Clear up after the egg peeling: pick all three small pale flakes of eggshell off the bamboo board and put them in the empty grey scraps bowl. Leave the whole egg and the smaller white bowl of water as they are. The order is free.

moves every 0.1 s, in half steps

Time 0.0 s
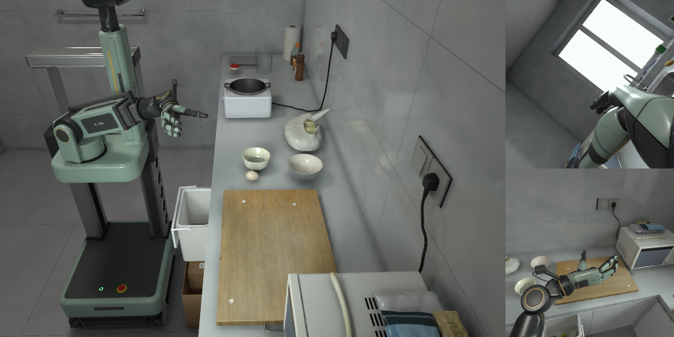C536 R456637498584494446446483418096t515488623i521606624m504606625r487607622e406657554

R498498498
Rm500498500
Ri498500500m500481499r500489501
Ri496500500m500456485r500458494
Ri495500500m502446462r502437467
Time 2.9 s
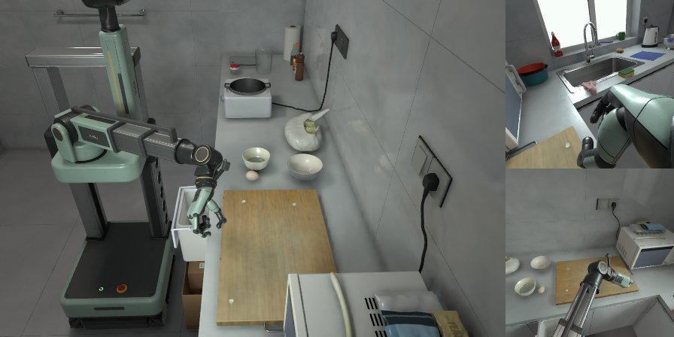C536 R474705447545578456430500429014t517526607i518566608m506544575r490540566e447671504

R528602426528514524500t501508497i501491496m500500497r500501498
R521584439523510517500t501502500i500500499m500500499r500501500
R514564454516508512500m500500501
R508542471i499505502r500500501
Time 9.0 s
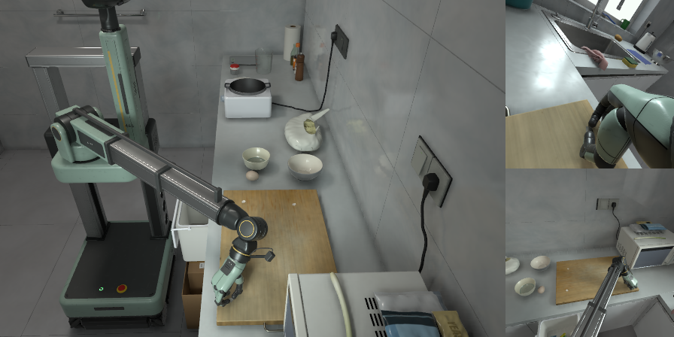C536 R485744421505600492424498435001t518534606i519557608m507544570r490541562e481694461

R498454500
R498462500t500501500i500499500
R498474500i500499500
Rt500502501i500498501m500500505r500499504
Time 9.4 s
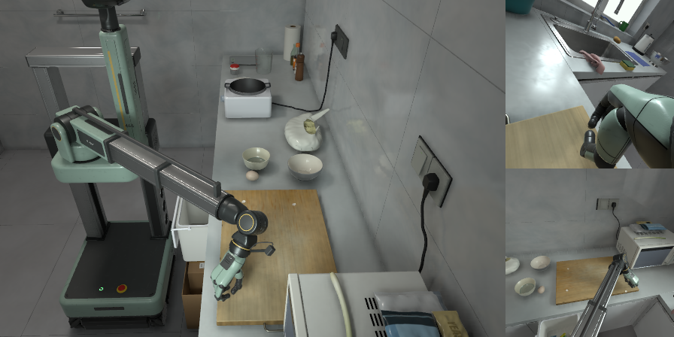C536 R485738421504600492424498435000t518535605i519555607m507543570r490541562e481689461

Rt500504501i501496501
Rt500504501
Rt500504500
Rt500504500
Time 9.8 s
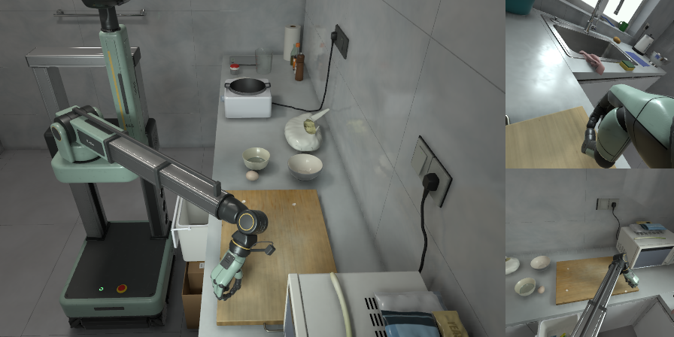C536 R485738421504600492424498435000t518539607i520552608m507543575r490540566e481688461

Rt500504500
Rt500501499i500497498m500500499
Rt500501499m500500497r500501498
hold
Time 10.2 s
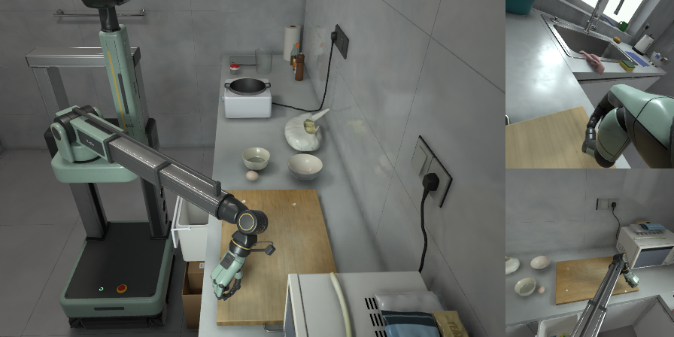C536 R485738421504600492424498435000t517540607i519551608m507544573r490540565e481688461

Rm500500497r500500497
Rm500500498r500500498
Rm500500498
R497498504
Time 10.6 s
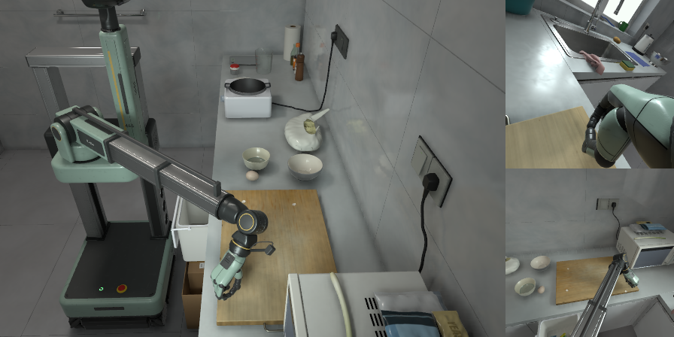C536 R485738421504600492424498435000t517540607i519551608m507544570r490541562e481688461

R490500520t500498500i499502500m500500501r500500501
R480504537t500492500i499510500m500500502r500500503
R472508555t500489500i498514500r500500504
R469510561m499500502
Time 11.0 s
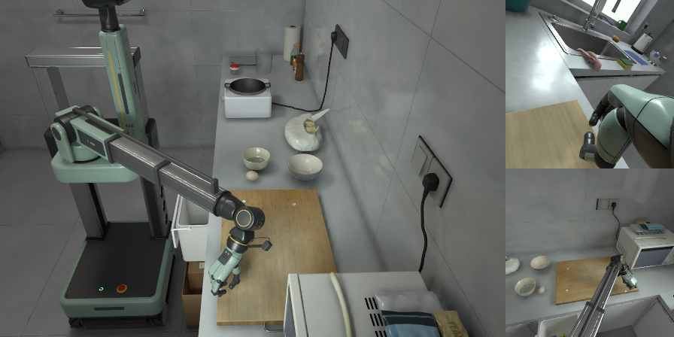C536 R482739426505600492424498435007t517531606i518563608m507544572r490541566e479689465

R473510552m499500502
R480508539m500500502
hold
Rm500500501
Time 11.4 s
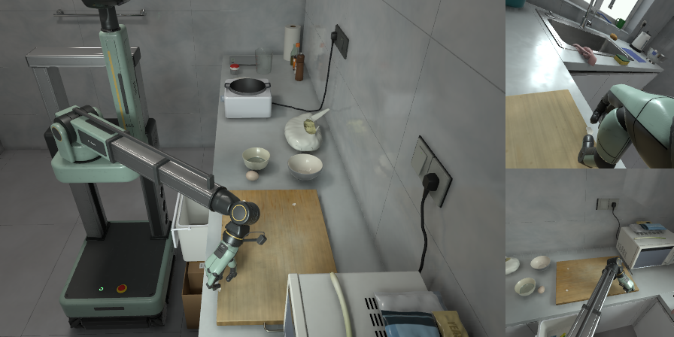C536 R479741432505600492424498435011t517529607i517566608m506543574r490541566e475690472

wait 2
R498498500500502500500
R494498499500510500500
R488500498498522500500
R484502497498532500500
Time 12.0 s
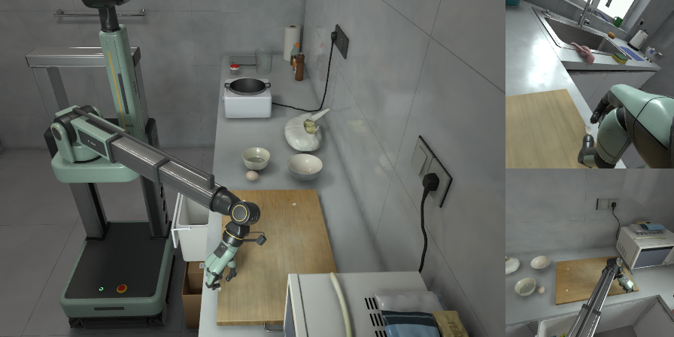C536 R479741432504600492422498438012t517528607i517566608m506543574r490541566e475690472

R485506495496540497500
R486508497496542497500
R488510498496544497500
R492512498496544499500
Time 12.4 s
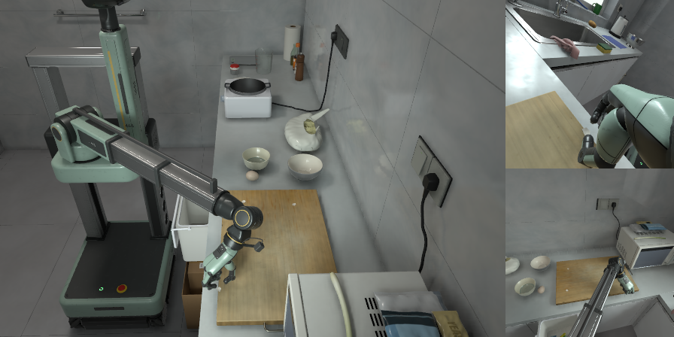C536 R477742432504599489410498456012t517528607i517566608m506543574r490541566e478692468

R495514497496544499500
R496516497498534500500
R496514497498522500500
R496512499
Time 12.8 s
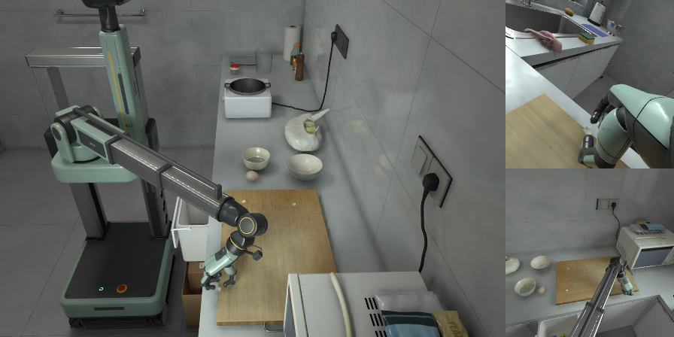C536 R476744432501599486403498475012t517528607i517566608m506543574r490541566e481694464

R498508500
R498506500
hold
hold
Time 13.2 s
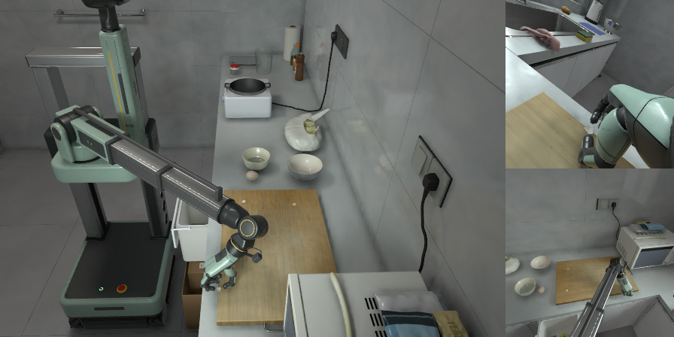C536 R476746432501599486403498477012t517528607i517566608m506543574r490541566e481695464

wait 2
R502498500
R506498501
R510498502500498498500
R512498502500496498500
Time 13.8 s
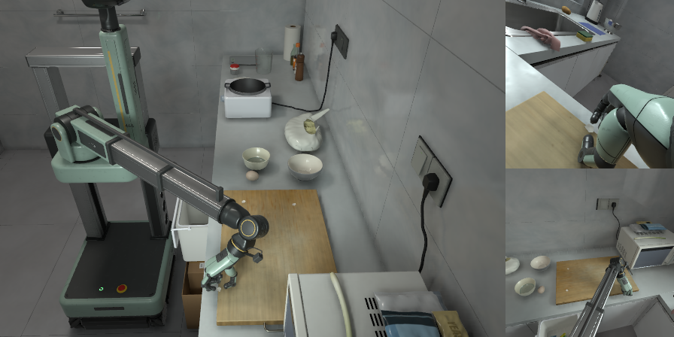C536 R477746432501599486403498477012t517528607i517566608m506543574r490541566e482695464

R512498502502492500500
R512498502502490500500
R512498502502488500500
R514498503502486500500
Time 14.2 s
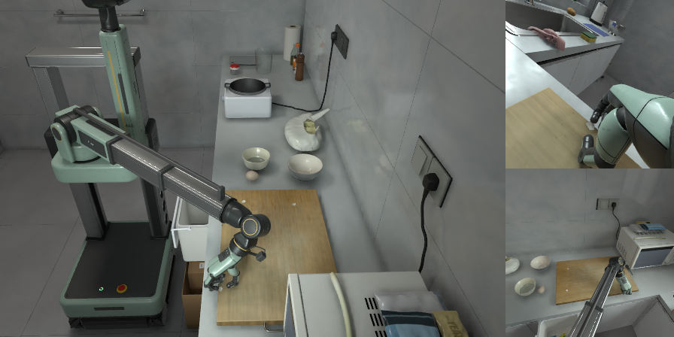C536 R479746432502599487404498472012t517528607i517566608m506543574r490541566e483695465

R514498503502486500500
R513498505502486500500
R513498505502486500500
R511498504502486500500
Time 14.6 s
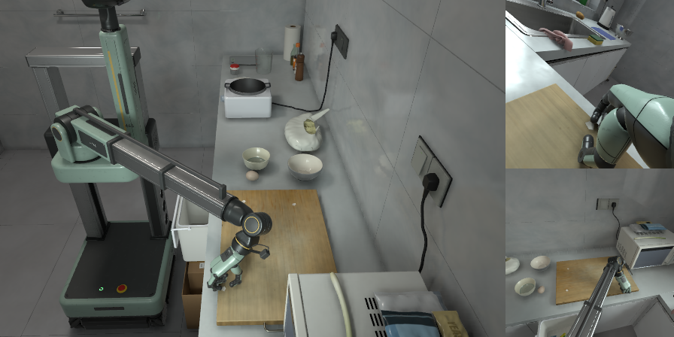C536 R481746433502599488406498465012t517528607i517566608m506543574r490541566e484695467

R511498504502484500500
R511498504502486500500
R513498505502486500500
R514498503502486500500
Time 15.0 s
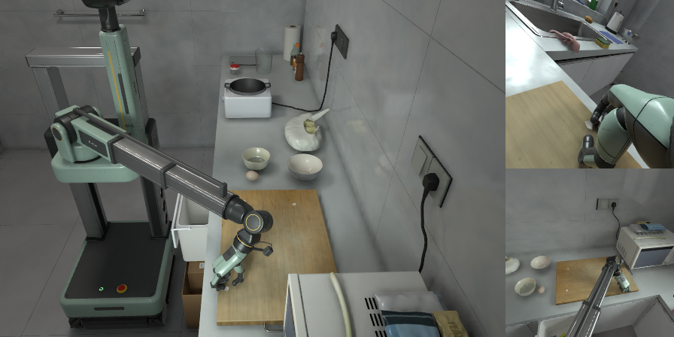C536 R483746434503599490409498458012t517528607i517566608m506543574r490541566e485695469

R514498503502486500500
R511498504502486500500
R511498504502486500500
R511498504502486500500
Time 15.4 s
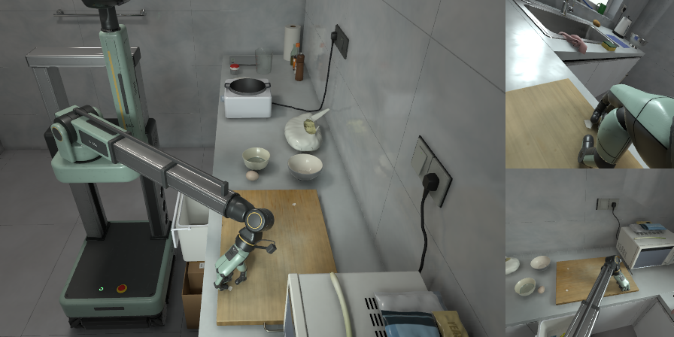C536 R485746435503600491413498451012t517528607i517566608m506543574r490541566e485695470

R511498504502486500500
R509498504502488500500
R507498504500490500500
R506498501500492500500
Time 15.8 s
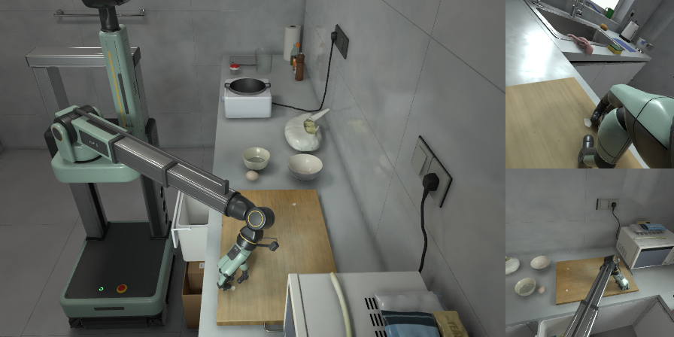C536 R487746435503600492416498445012t517528607i517566608m506543574r490541566e486695472

hold
R500498500
hold
hold
R496498499500498500500
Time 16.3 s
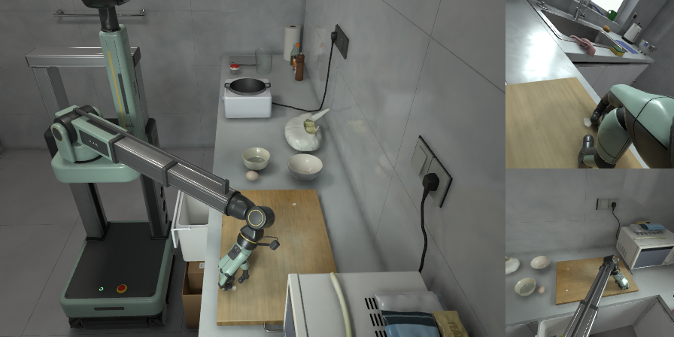C536 R488746436503600492418498443012t517528607i517566608m506543574r490541566e486695472

R494498499500494500500
R493498494500490500500
R494498491500484500500
R500498492500484500500
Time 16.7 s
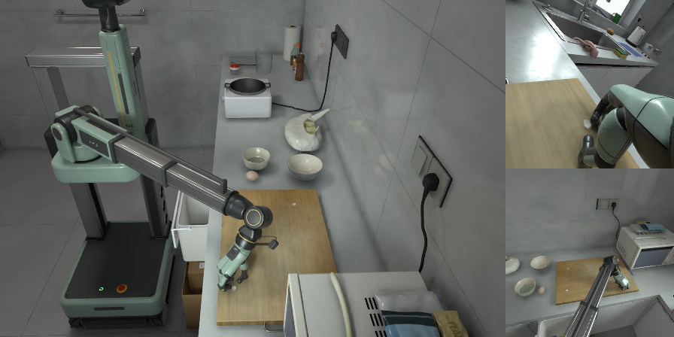C536 R487746435504600492421498439012t517528607i517566608m506543574r490541566e484695473

R505498495500484500500
R511498498500486500500
R514498501500488500500
R514498501500488500500
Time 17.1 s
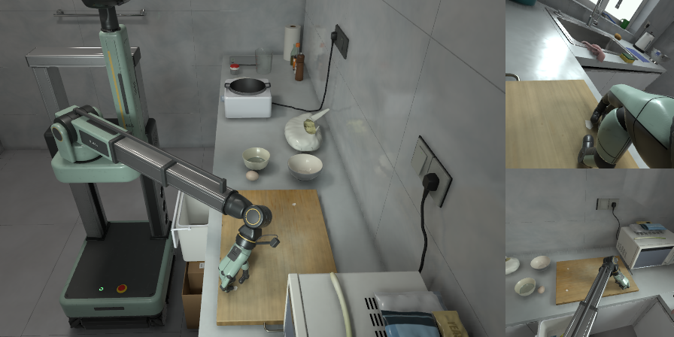C536 R489746435504600493426498433012t517528607i517566608m506543574r490541566e484695473

R516498501500488498500
R516498501500488498500
R516498501500488498500
R514498501500488500500
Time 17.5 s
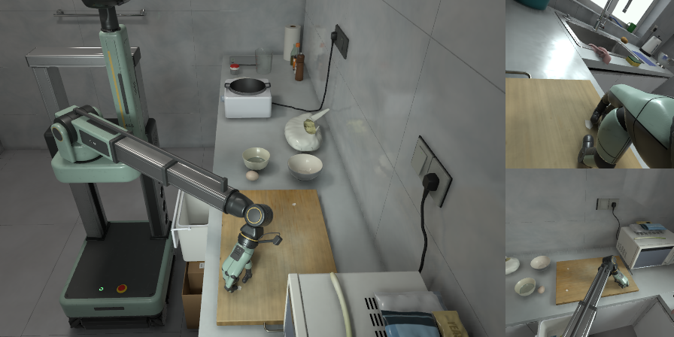C536 R492746435505600493430498428012t517528607i517566608m506543574r490541566e485695475

R514498501500488500500
R512498501500488500500
R512498502500490500500
R508498502500492500500
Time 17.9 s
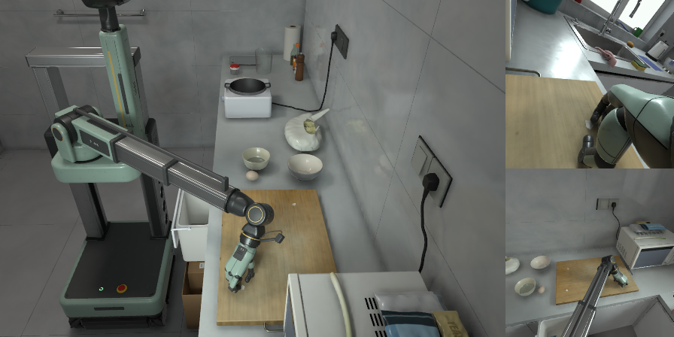C536 R494746435505600493435498424012t517528607i517566608m506543574r490541566e485695476

R506498501500494500500
hold
hold
hold
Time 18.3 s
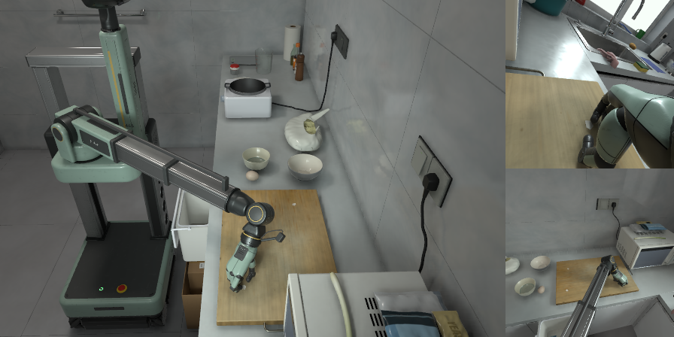C536 R495746435505600493437498423012t517528607i517566608m506543574r490541566e486695476

hold
R502498500500492500500
R504498501500484500500
R507498504500472500500
R509498506500466498500
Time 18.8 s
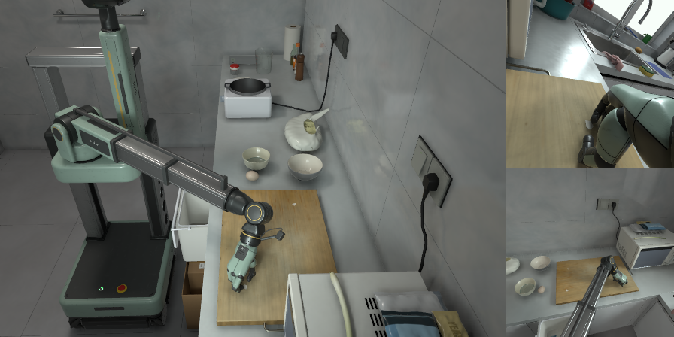C536 R496746436505600494444498417012t517528607i517566608m506543574r490541566e485695477

R511498508500460498500
R511498508500458498500
R511498508500458500500
R511498508498458500500
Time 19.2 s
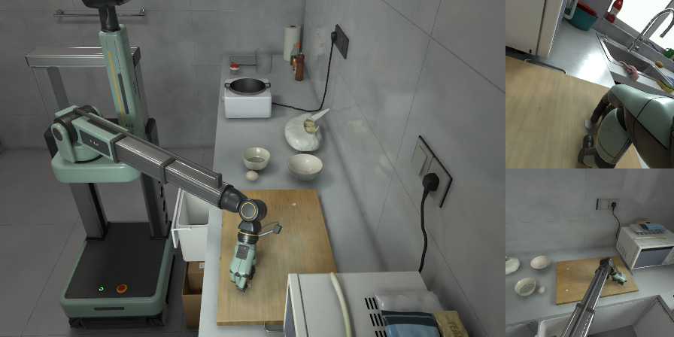C536 R498746437507600496463498407012t517528607i517566608m506543574r490541566e480695480

R511498508498458500500
R510498510500458498500
R508498510500458498500
R508498512500458498500
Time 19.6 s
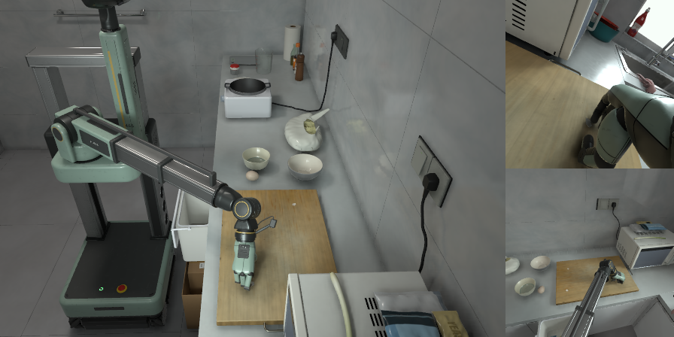C536 R499746439508600497485498401012t517528607i517566608m506543574r490541566e476695482

R506498511500456500500
R506498511500458500500
R506498511500460500500
R504498509500466498500
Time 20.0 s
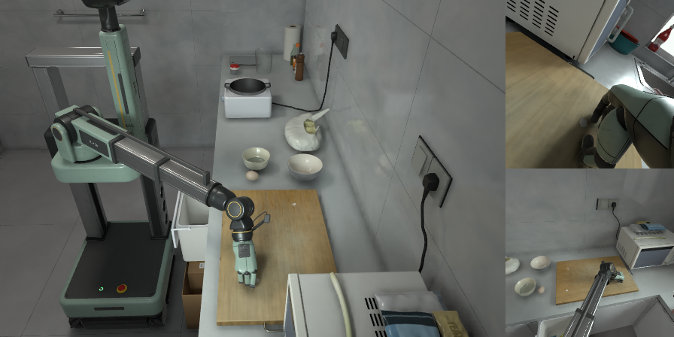C536 R501746441508600499507498400012t517528607i517566608m506543574r490541566e471695483

R502498509500474498500
R501498506500482498500
R500496502500494500500
R496494497500506500500
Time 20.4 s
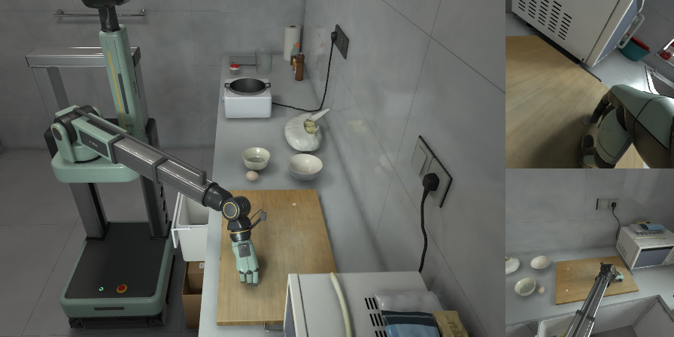C536 R501746442508600500517498401012t517528607i517566608m506543574r490541566e468695483

R495492495500522500500
R495492497500534500500
R496492499500542500500
R496494501500546500500
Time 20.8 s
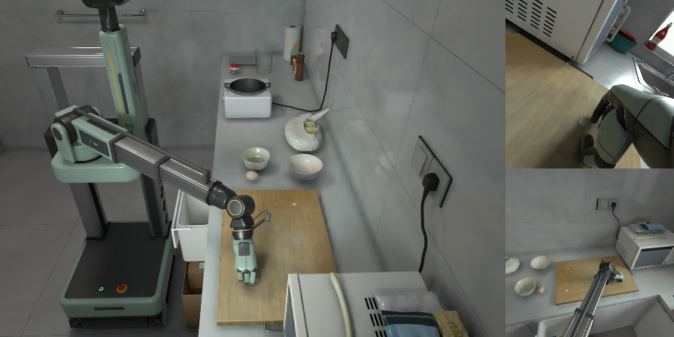C536 R501745442508600498500498400012t517528607i517566608m506543574r490541566e471694484

R498494502500548500500
R498494502500548500500
R497494504500548500500
R497494504500548500500
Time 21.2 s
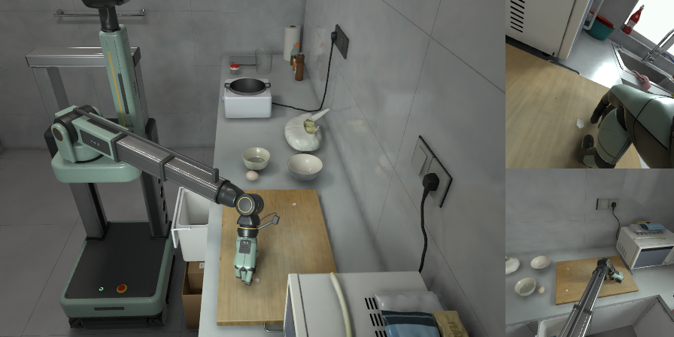C536 R500745442508600496474498403012t517528607i517566608m506543574r490541566e478694485

R497496505500548500500
R499496506500548500500
R499498506500544502500
R499498504500538502500
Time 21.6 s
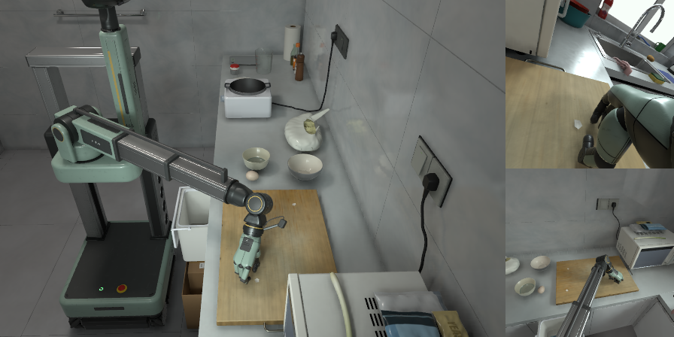C536 R500744443507600494451498413012t517528607i517566608m506543574r490541566e484693485

R499498504500528502500
R498498502500518500500
R498498502500510500500
hold
